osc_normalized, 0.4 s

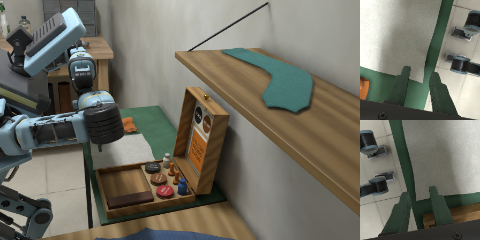R 359 -80 77, 5 17 -98, 100 0 5, 29. L 364 103 79, 4 -18 -98, -100 -1 -4, 30. Base. Camera 230 -1276 799, 33 83 -44, 94 -34 6

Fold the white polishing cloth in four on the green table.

[0.001, 0.006, -0.058, 0.000, 0.000, 0.000, 0.47, 0.000, 0.006, -0.062, 0.000, 0.000, 0.000, 0.46, 0.000, 0.003, 0.000]
